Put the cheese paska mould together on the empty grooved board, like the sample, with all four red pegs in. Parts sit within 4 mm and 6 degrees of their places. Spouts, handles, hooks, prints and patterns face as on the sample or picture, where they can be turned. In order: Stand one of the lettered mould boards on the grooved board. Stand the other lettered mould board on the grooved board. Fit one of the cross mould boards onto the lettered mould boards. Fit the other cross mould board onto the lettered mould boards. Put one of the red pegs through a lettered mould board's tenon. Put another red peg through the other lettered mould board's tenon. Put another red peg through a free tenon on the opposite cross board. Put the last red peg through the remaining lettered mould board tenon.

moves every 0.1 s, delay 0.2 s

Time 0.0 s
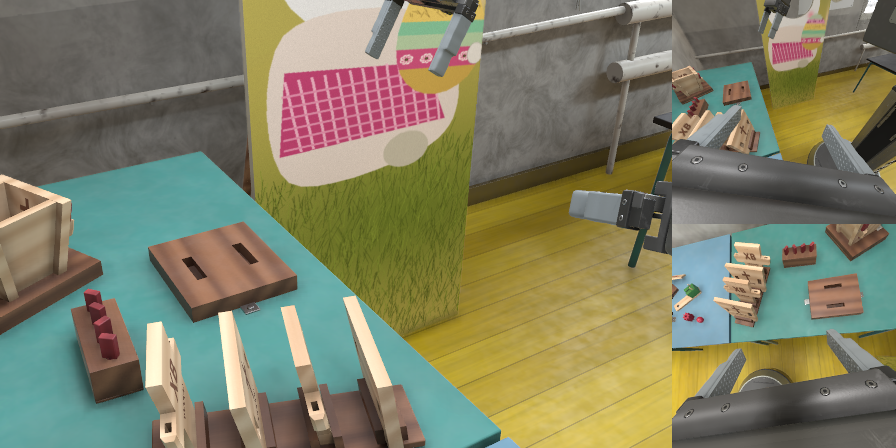C529 R521569483459583463439504579110e557458542 L562570382479538590596525512110e639554307

hold
B504500500
B515500500
B529500500
B542500500
B552500500
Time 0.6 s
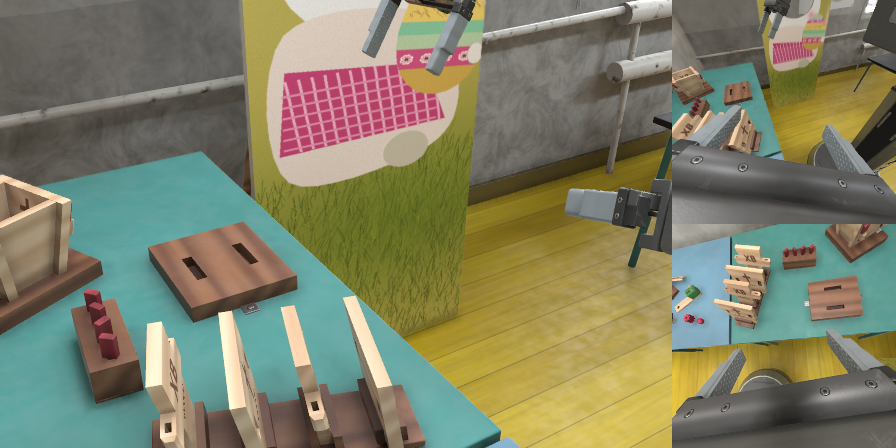C529 R517568481458583463439504579110e552458539 L558569380478538590596526512110e633554305

B559500500
B562500500
B559500501
B554500501
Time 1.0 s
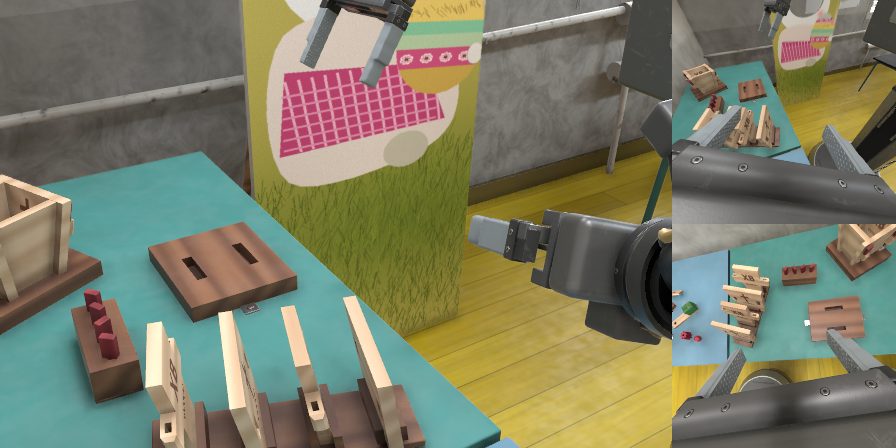C529 R497569471459583463439504579110e536458532 L537570370479538590596525512110e618554297

B545500500
B532500500
B518500500
hold
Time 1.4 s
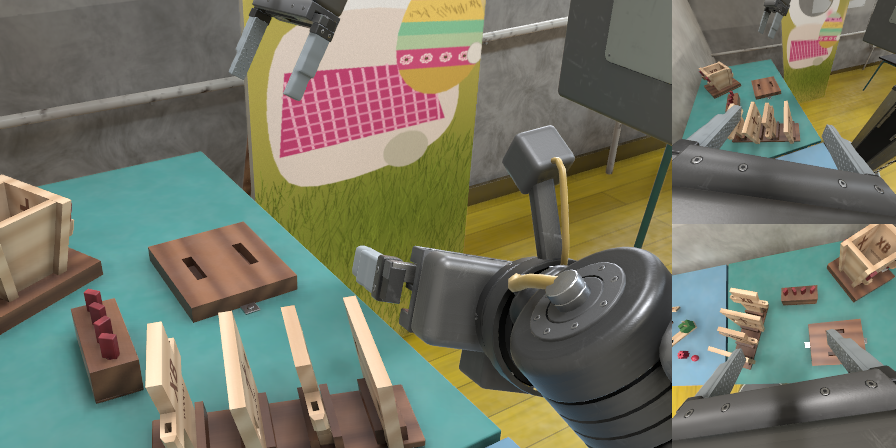C529 R475570461459584463439505579110e513458521 L516570360479538590596525512110e594553286

hold
hold
hold
hold
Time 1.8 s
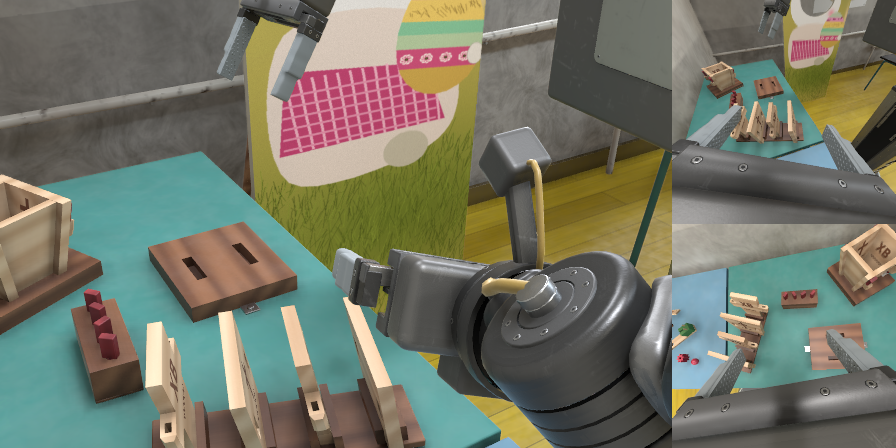C529 R476569461458583463439504579110e511458520 L517569360478538590596526512110e593553286

R496498508497498499460e505513534
R497493519493496499460e513530569
R501492531488494499460
R505495536485493500460
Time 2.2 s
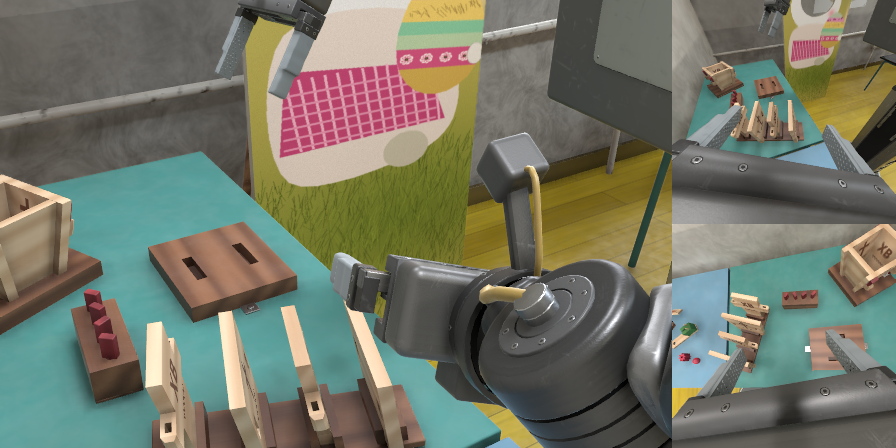C529 R474568463460582459437508577093e514463534 L516570359478537590596525512110e593554286

R510503529483492501460e540562579
R514511517483492502500e534557556
R517521501484492503500e518554537
R518529487484492504500e501556524
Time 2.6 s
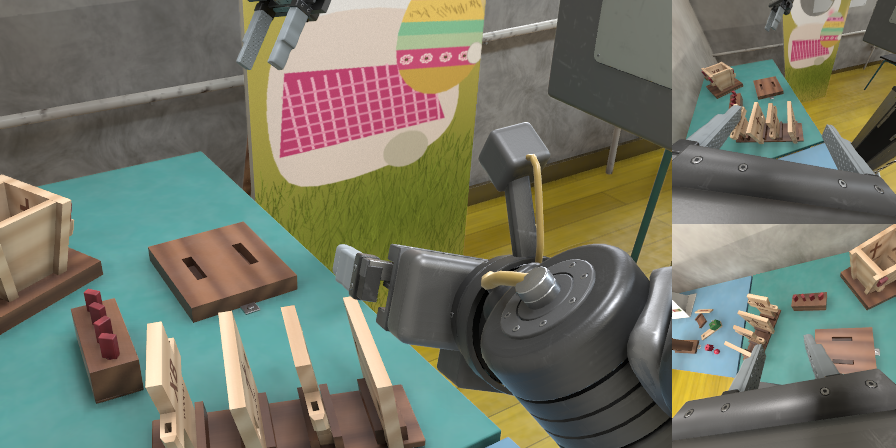C529 R477568476465571439430523567046e526482561 L516569361479538590596525512110e593554286

R515535475485492504500e486564515
R510537467488492503500
R507536459492491502500
R505531455495490501500
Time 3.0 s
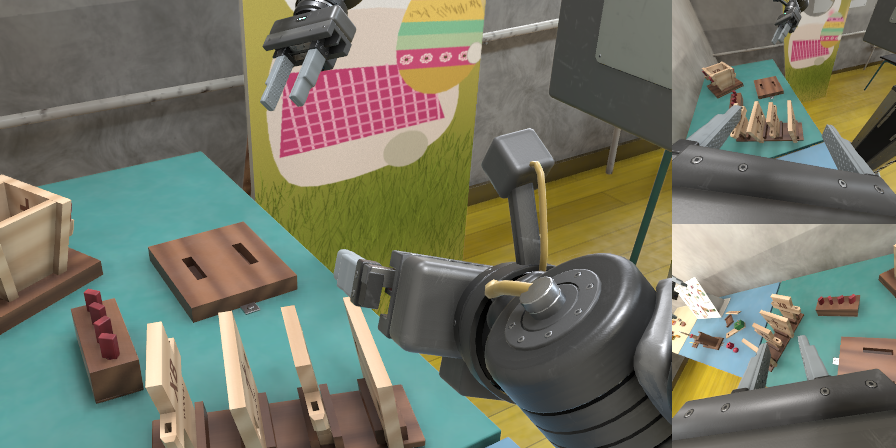C529 R484582466471552420420533550038e525514573 L516570360478538590596525512110e593554286

R504527451498488500500
R503523450501486500500
R503519451505484499500
R502515453508483499500e461547450
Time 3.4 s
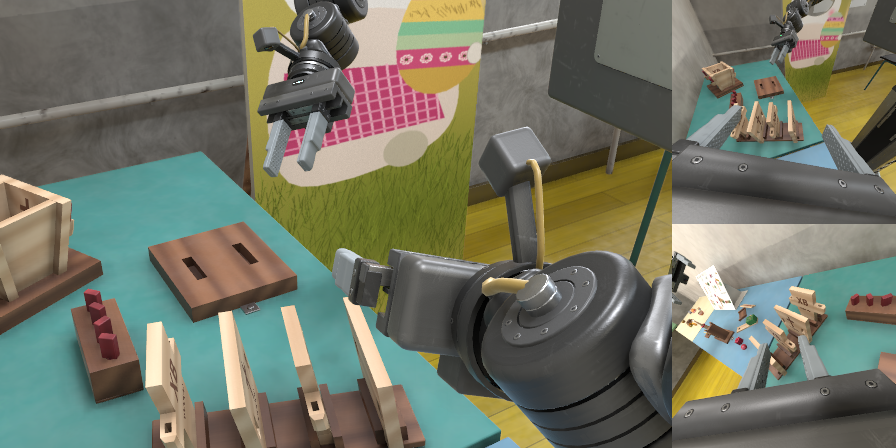C529 R486593449482548414413534537038e518542569 L516570360478538590596525512110e593553286

R503511458510484500500
R504509463511484500500
R504507468511484500500
R504505471512485501500
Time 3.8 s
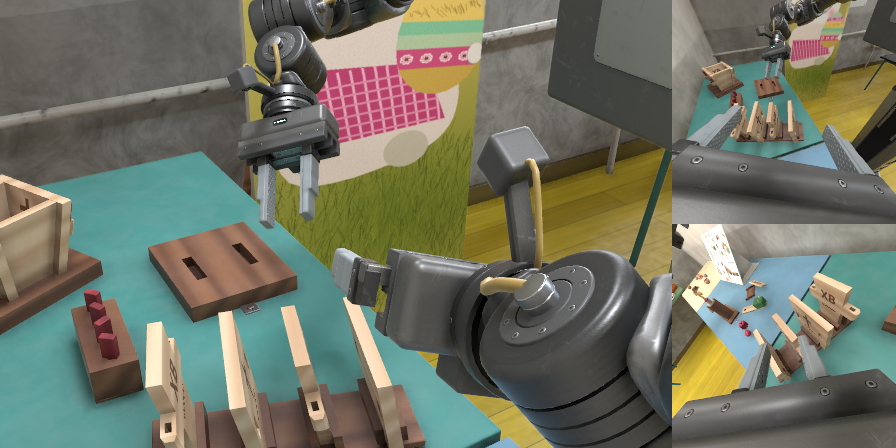C529 R487599429505559419407531517038e500565544 L516570360478538590596525512110e593553286

R504505475513486502500e466491448
R504505477513486502500e469485449
R503504479513487503500e472479450
R503503481514487504500e474473450
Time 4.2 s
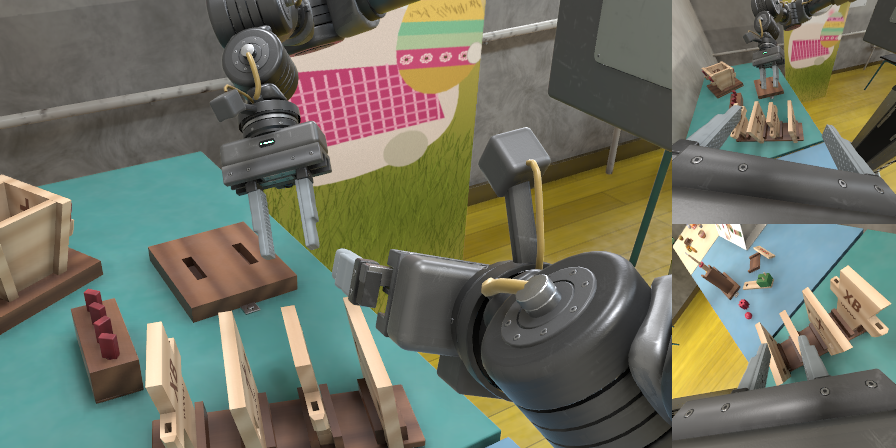C529 R488601418520572433404528501038e486563522 L516570360478538590596525512110e593554286

R503503483514488505500e477469450
R502503485514488506500e482469452
R501504487514489507500e486469453
R501505489514490507500e490469456
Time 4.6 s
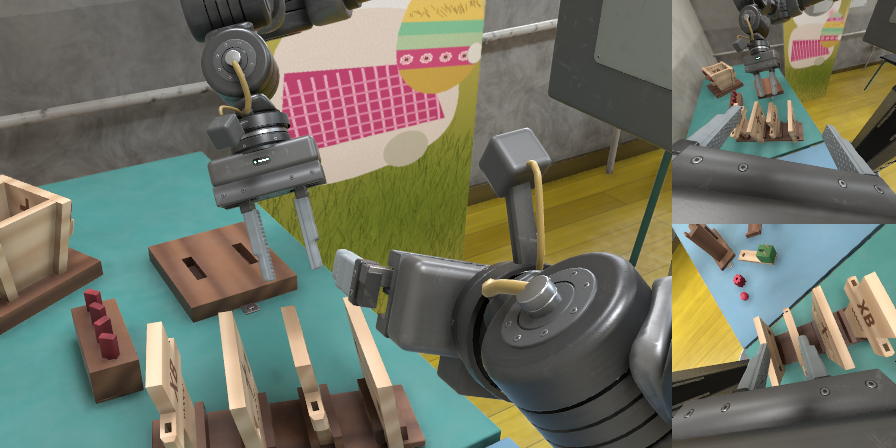C529 R489603410525585453403522489038e477552502 L516570360478538590596525512110e593553286

R501510492511492506500e494476464
R500516494508494504500e497483473
R500521497505497503500e499491484
R500521499e500497493
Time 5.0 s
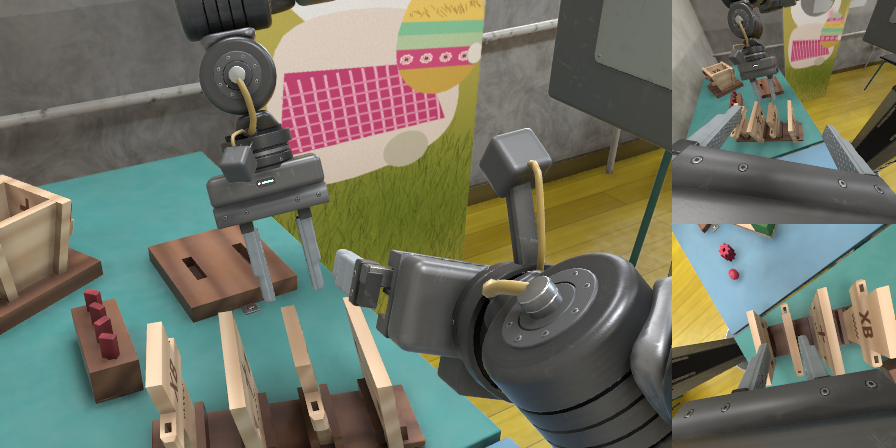C529 R490607406522593471403517480038e474541487 L516570360478538590596525512110e593554286

R500514501501499501500e500499496
hold
R501500500500500500500
hold
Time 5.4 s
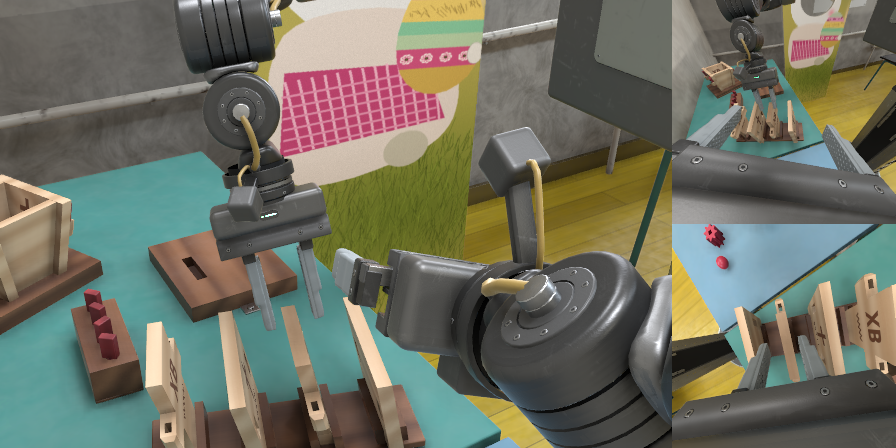C529 R490613406521594473404516479038e474540485 L516570360478538590596525512110e593553286

R500501500
R502509501
R504518501499500500500
R506525501
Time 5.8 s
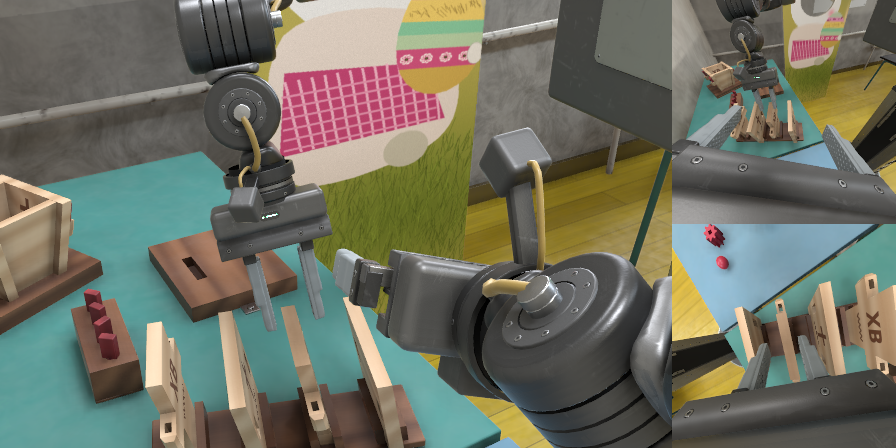C529 R490614406521594473403516479038e474541485 L516570360478538590596525512110e593553286

R505527501
R505525501
R503519500
R502510500
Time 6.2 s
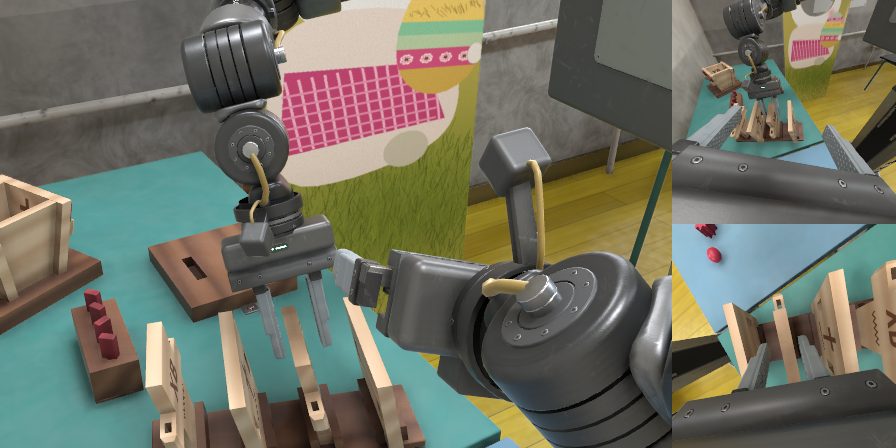C529 R492625407521594473403516479038e475549485 L516570360478538590596525512110e593553286

hold
hold
R500500500500501500461
hold
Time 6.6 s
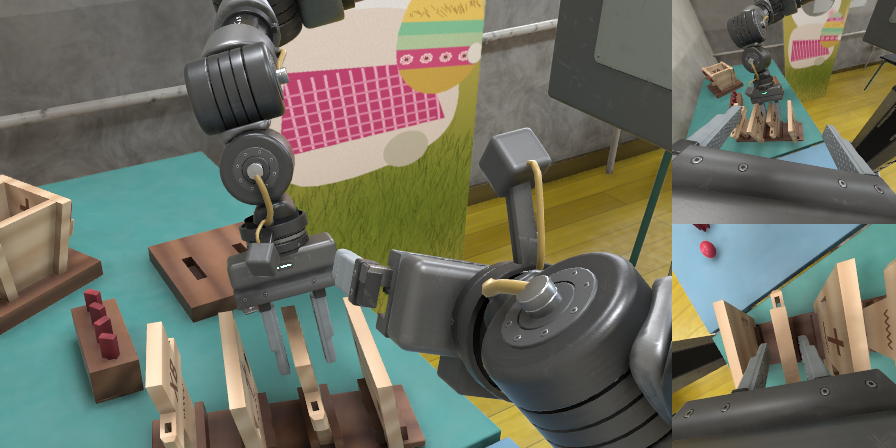C529 R493628407521594472403516479038e475550485 L516570360478538590596525512110e593553286

hold
hold
hold
hold
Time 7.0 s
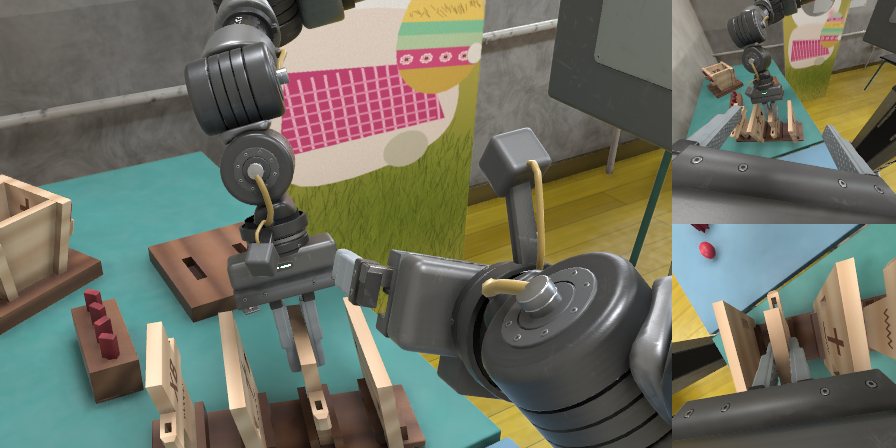C529 R493628406521594472403516480014e475550485 L516570360478538590596525512110e593553286

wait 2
R497487500
R495474500
R491461505500499500500
R487455512500498500500e494464513
R483454522500497500500e494456520
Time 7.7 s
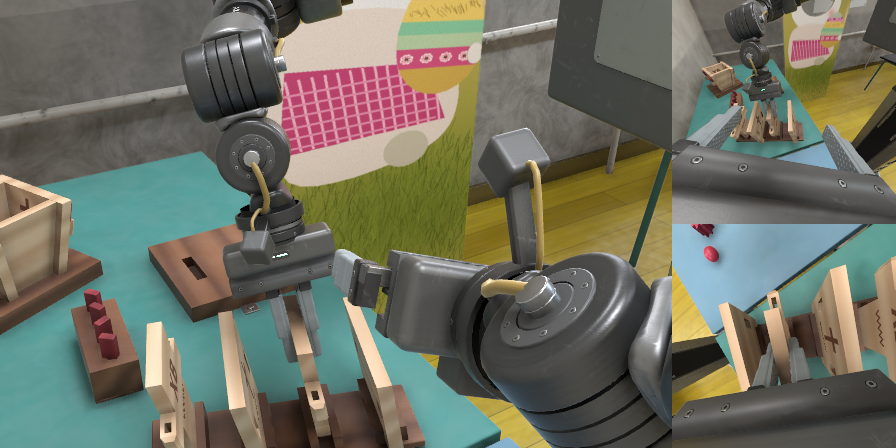C529 R491623406521594472403516480014e475547485 L516570360478538590596525512110e593553286

R480457531500496500500e496459528
R477464538500495500500e501463534
R475469542500495499500e504467535
R473479544500495499500e506474534
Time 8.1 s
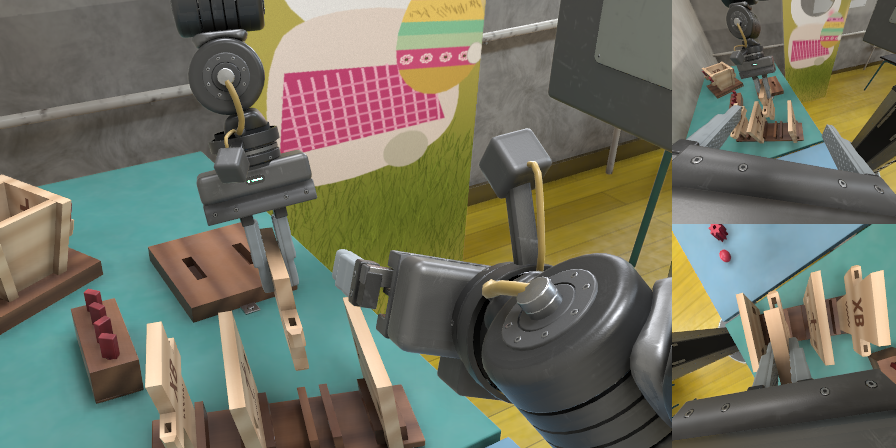C529 R484603417522594473404516475014e473528497 L516570360478538590596525512110e593554286

R471489547500494500500e507479534
R470500548500494500500e507488531
R469506549500494500500e507493525
R470511549501494500500
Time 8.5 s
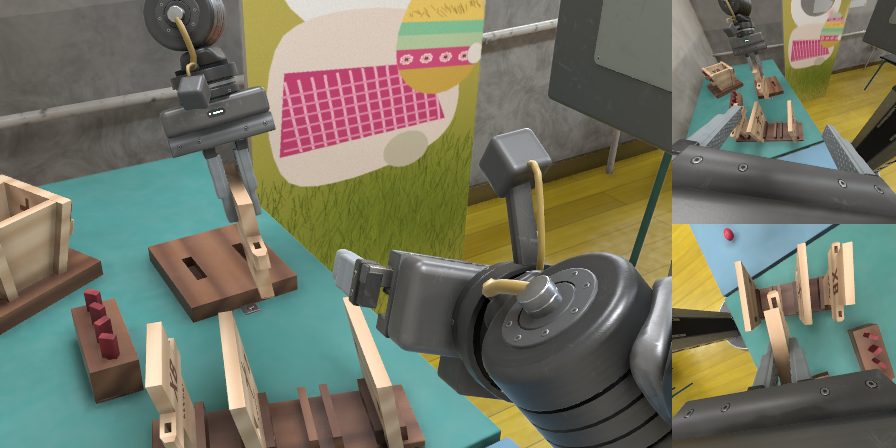C529 R474596433525594475406516469014e475520508 L516570360478538590596525512110e593554286

R470512548501494501500e505497517
R472516546501494501500e504496512
R472520546500494500500e502500507
R473523545500495500500e501506504
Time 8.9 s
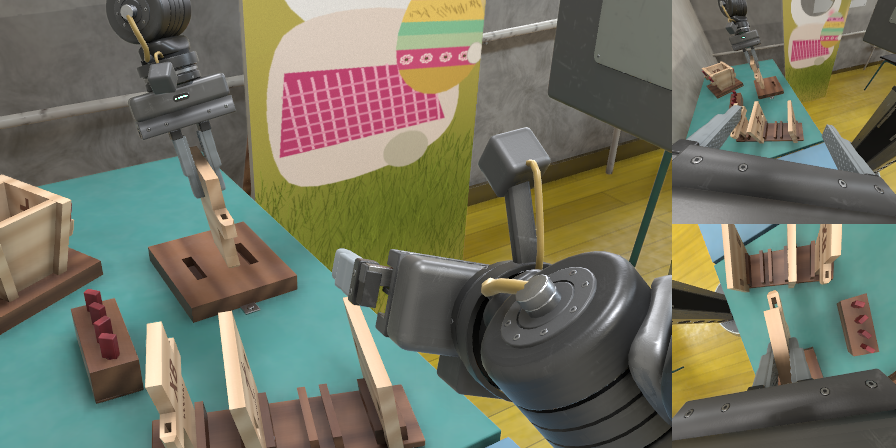C529 R460600455527594477410516460014e478518519 L516570360478538590596525512110e593553286

R474526544500495500500e499509499
R476529540501495501500
R479529534501495501500
R488529524
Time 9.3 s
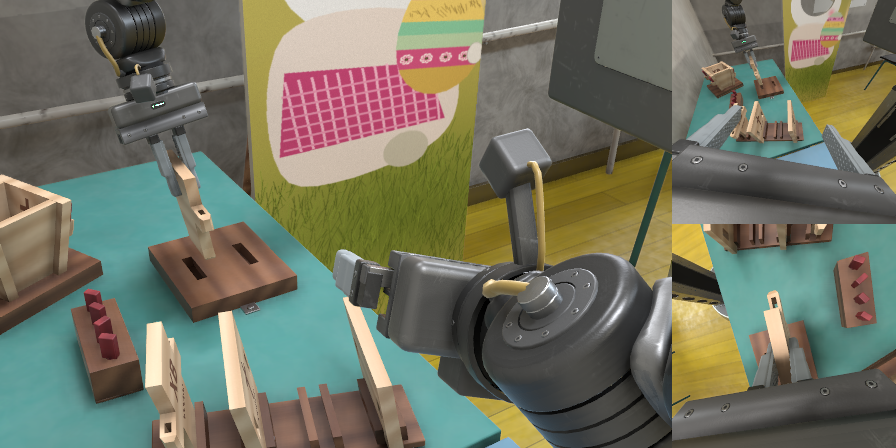C529 R448610474529593479413516453014e478521519 L516570360478538590596525512110e593554286

R496524511
R501514504
R501505501
hold
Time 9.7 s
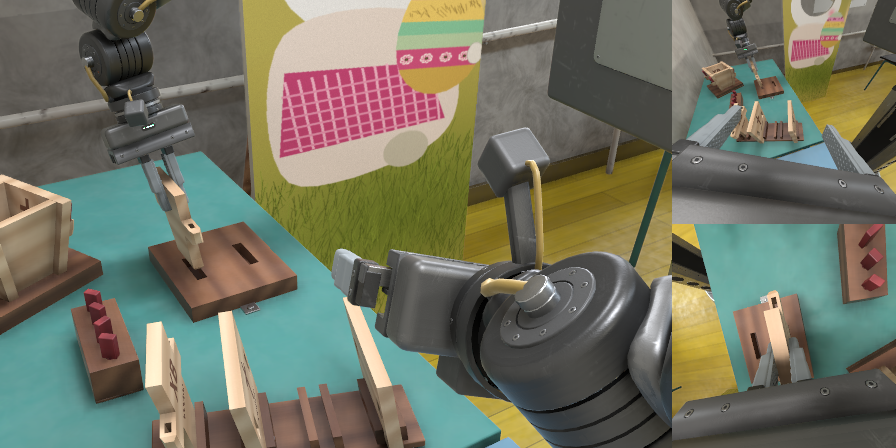C529 R444621483529594481415516450014e477527517 L516570360478538590596525512110e593554286

hold
hold
hold
R502501500
R503503501499500500500
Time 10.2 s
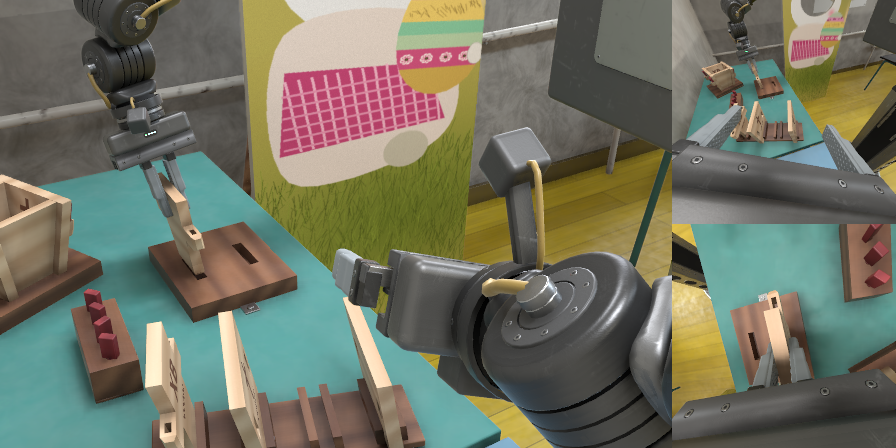C529 R444622483529594481415516450014e477527517 L516570360478538590596525512110e593554286

R503506501
R502508501
R501510501
R502510501
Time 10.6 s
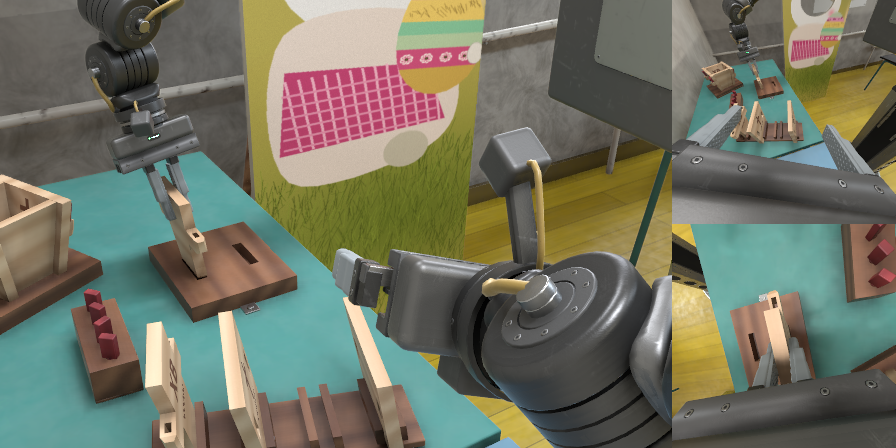C529 R445624483529594480415515450014e477529518 L516570360478538590596525512110e593554286

R502509500
R502507500
R501504500500500500500
hold
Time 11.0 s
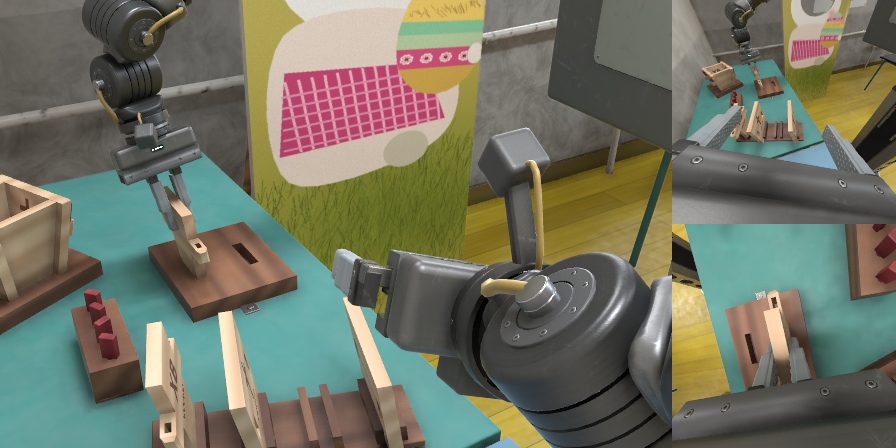C529 R445628483529594480415515450014e477531518 L516570360478538590596525512110e593554286

hold
hold
R501502500500500500517
hold
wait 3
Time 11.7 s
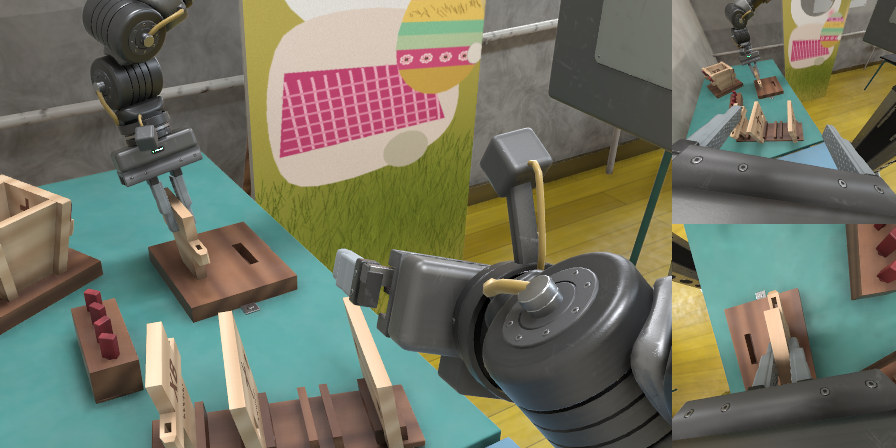C529 R445628483528594480415515450014e477531517 L516570360478538590596525512110e593554286

hold
hold
hold
hold
hold
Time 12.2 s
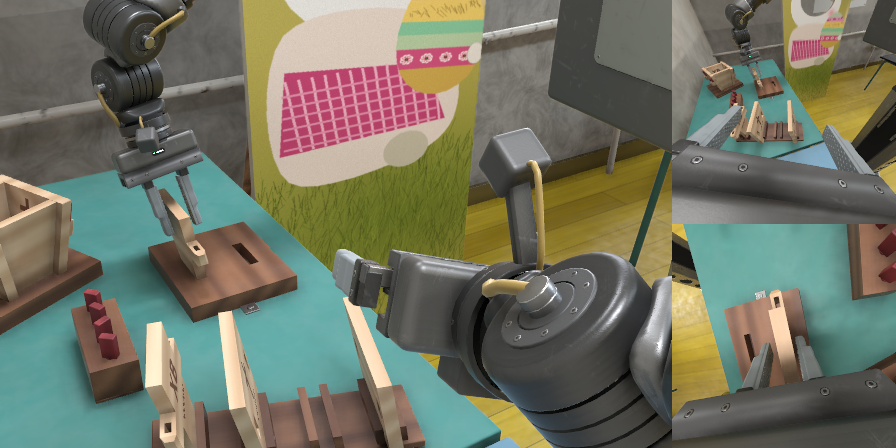C529 R446629483529594480415515450031e477531517 L516570360478538590596525512110e593554286

hold
R498489499
R497476498500500500506
R496466497
R496463497
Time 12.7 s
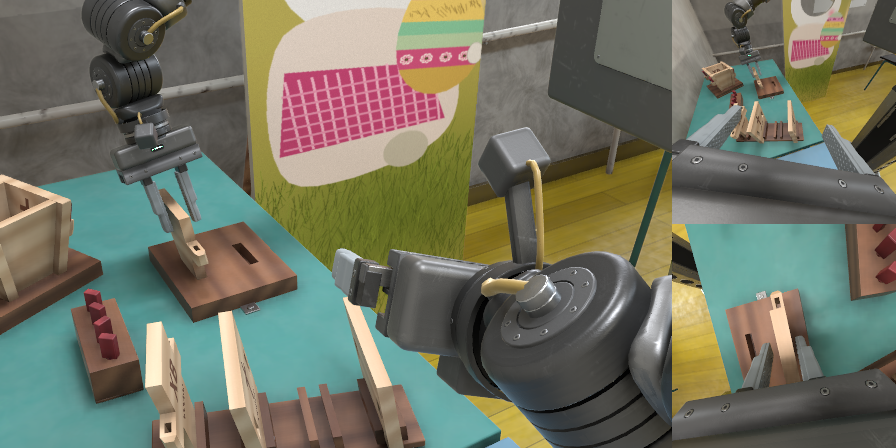C529 R445624483528594480415515450031e477529518 L516570360478538590596525512110e593554286

R498470494
R501481487500501500500
R503491474500503500500
R505496462500504500500
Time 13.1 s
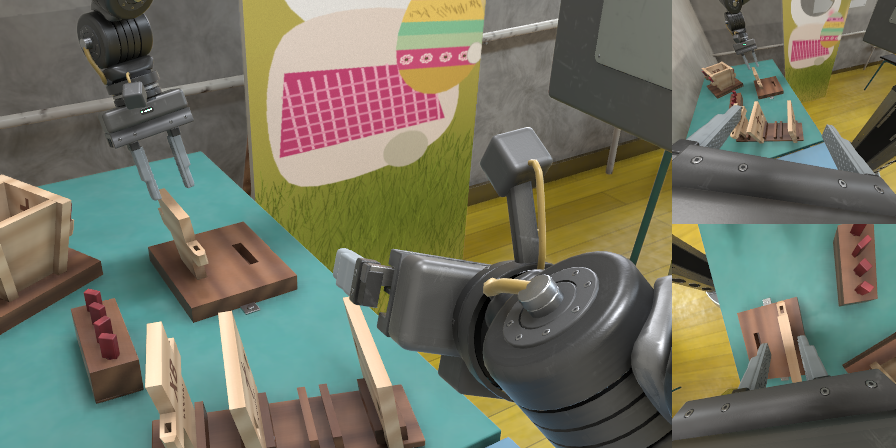C529 R444612480528594480414515451037e477522518 L516570360478538590596525512110e593554286

R507499453501505499500
R508499447500506499500
R507498444500506500500
R508498445500506500500
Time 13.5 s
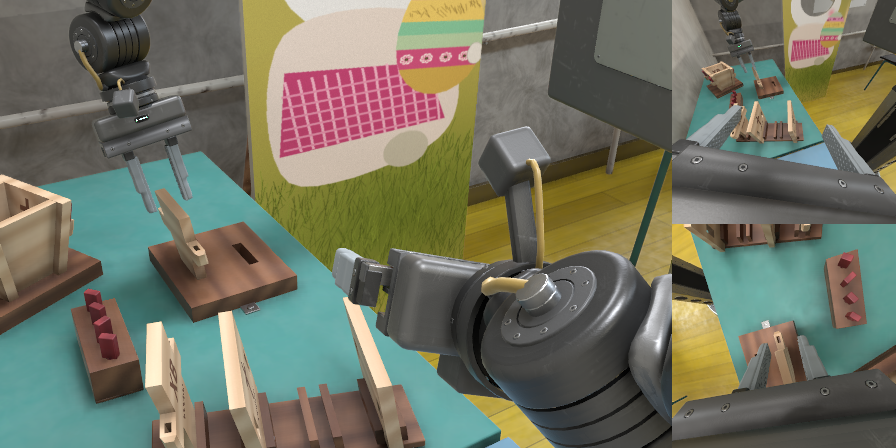C529 R446611462527594479411516457037e475522510 L516570360478538590596525512110e593554286

R508498446500506500500
R508499446500506500500
R507498445499506501500
R507498446499506500500
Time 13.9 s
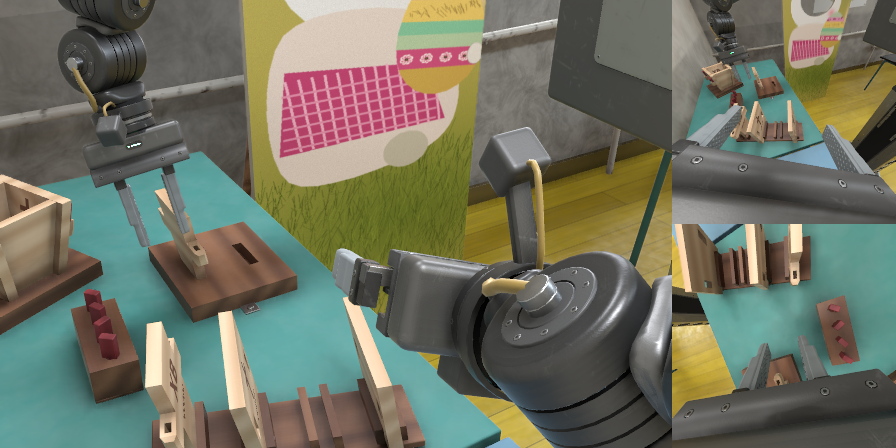C529 R450610439525594477408516465037e473524498 L516570360478538590596525512110e593554286

R508498447500506500500
R508499446500506500500
R507500447500506500500
R507503452500506500500
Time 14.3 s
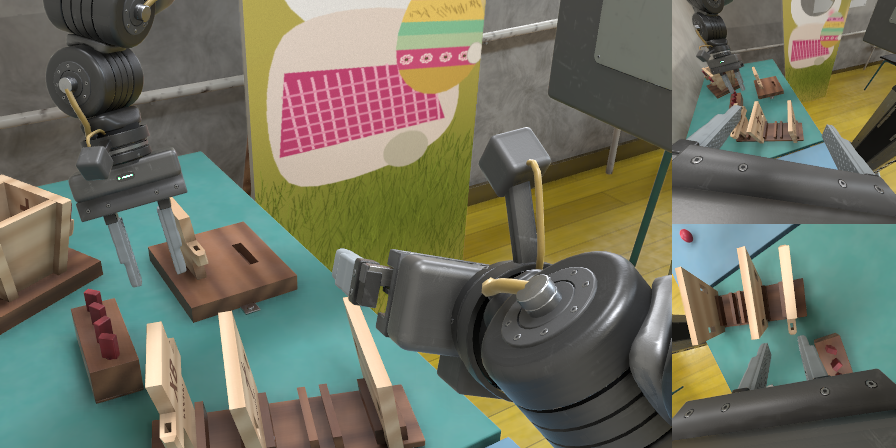C529 R453610416523594474405516473037e473526481 L516570360478538590596525512110e593554286

R506507463500504501500
R503510475500503501500
R501506488
hold
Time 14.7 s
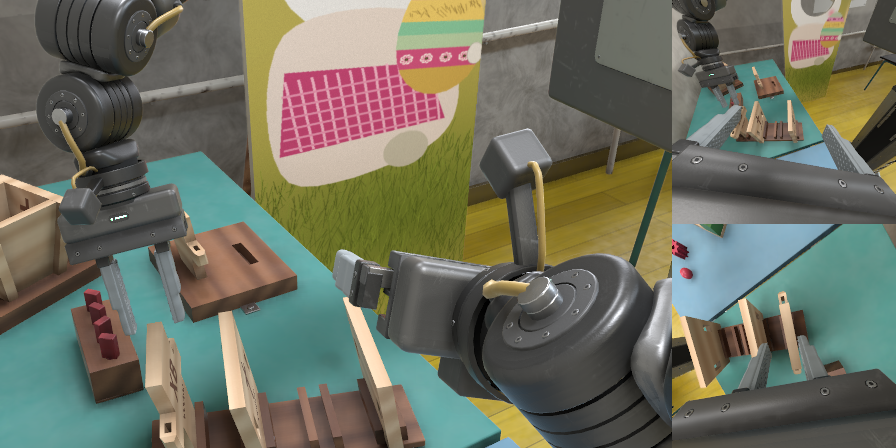C529 R455612400521594474403516479037e475529467 L516570360478538590596525512110e593554286

R500500501
hold
hold
hold
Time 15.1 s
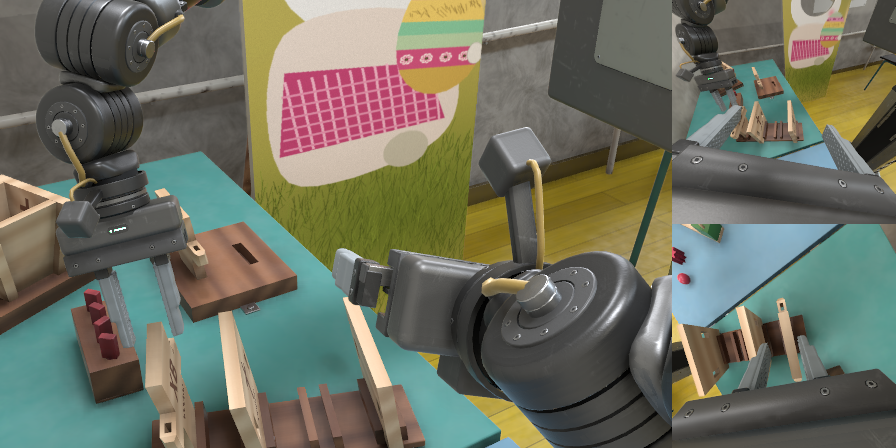C529 R455613399521594473403516480037e475529466 L516570360478538590596525512110e593554286

R501509500
R503518500499500500500
R504526501
R504527501
R504526501
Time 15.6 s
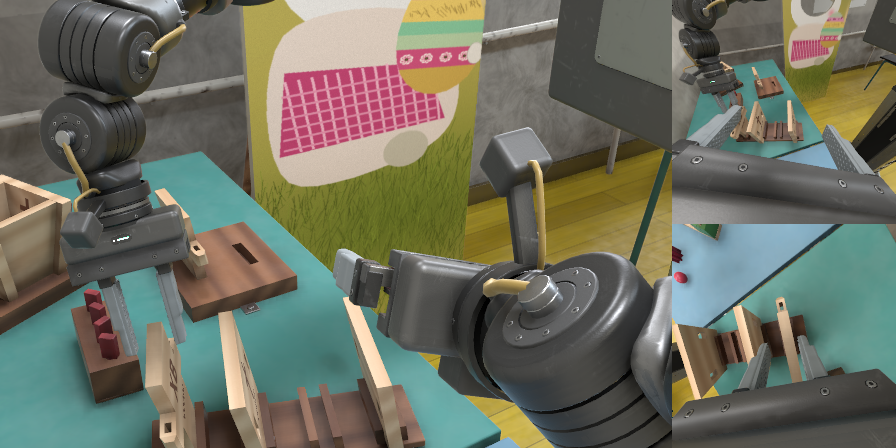C529 R456618399521594473403516479037e475534467 L516570360478538590596525512110e593554286

R503519500
R502510500
hold
hold
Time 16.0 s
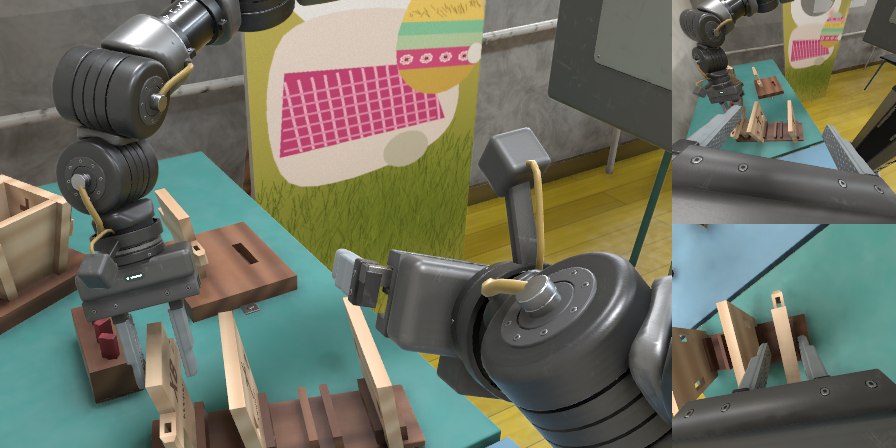C529 R457627399521594472403516479037e476539466 L516570360478538590596525512110e593554286

R500500501500500500462
hold
hold
hold
